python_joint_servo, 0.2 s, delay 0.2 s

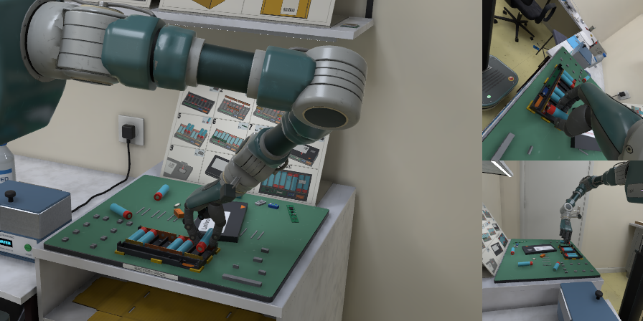R joints 72 77 -115 114 111 -30 -83, 350 -220 56, 13 1 -99, -2 100 0, 13, tips 15 32 124, 24 60 126, 6 60 125, -10 42 56, -22 42 51. Torso joints 833. Base. Camera -780 -726 677, 88 34 -34, 37 -93 4
arm.servo_j([1.255, 1.338, -1.998, 1.982, 1.936, -0.516, -1.446])
arm.gripper.move(0.013)
arm.move_thumb(0.015, 0.032, 0.124)
arm.move_index(0.024, 0.060, 0.126)
arm.move_middle(0.006, 0.060, 0.125)
arm.move_ring(-0.010, 0.042, 0.056)
arm.move_little(-0.022, 0.042, 0.051)
torso.move(0.833)
base.move(0.000, 0.000, 0.000)

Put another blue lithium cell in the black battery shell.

arm.servo_j([1.243, 1.325, -1.998, 1.960, 1.976, -0.510, -1.473])
arm.gripper.move(0.000)
arm.move_thumb(0.016, 0.046, 0.120)
arm.move_index(0.022, 0.051, 0.123)
arm.move_middle(0.006, 0.055, 0.122)
arm.move_ring(-0.010, 0.042, 0.057)
arm.move_little(-0.021, 0.042, 0.051)
torso.move(0.835)
